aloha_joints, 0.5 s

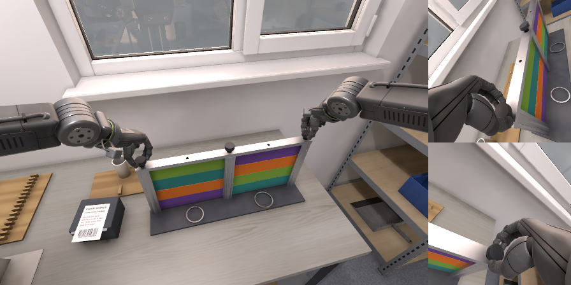R joints 112 49 -124 87 77 -47 52, 632 -300 261, -1 1 -100, 100 -9 -1, 22, tips 11 23 104, 21 57 105, 5 57 105, -8 34 50, -18 33 45. L joints 115 56 -123 112 81 -41 29, 526 188 261, -1 2 -100, -85 53 2, 22, tips 15 -22 104, 19 -56 104, 5 -57 105, -8 -33 50, -18 -33 45. Torso joints 737. Base. Head -1 41. Camera 137 -3 665, 75 -1 -66, -2 -100 0
[2.007, 0.972, -2.139, 1.956, 1.422, -0.724, 0.500, 0.27, 0.015, -0.022, 0.104, 0.019, -0.056, 0.104, 0.005, -0.057, 0.105, -0.008, -0.033, 0.050, -0.018, -0.033, 0.045, 1.953, 0.862, -2.171, 1.523, 1.339, -0.816, 0.899, 0.27, 0.011, 0.023, 0.104, 0.021, 0.057, 0.105, 0.005, 0.057, 0.105, -0.008, 0.034, 0.050, -0.018, 0.033, 0.045, 0.737, 0.000, 0.000, 0.000, -0.018, 0.722]

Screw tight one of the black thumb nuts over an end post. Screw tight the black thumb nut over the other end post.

[1.716, 0.898, -1.808, 1.538, 2.230, -1.084, -1.082, 0.09, 0.011, -0.038, 0.099, 0.019, -0.049, 0.103, 0.005, -0.048, 0.102, -0.008, -0.034, 0.047, -0.018, -0.034, 0.043, 1.928, 0.597, -2.201, 1.372, 1.299, -1.336, 1.823, 0.09, 0.016, 0.039, 0.100, 0.019, 0.049, 0.102, 0.005, 0.048, 0.102, -0.009, 0.035, 0.047, -0.018, 0.034, 0.044, 0.737, 0.000, 0.000, 0.000, -0.018, 0.722]
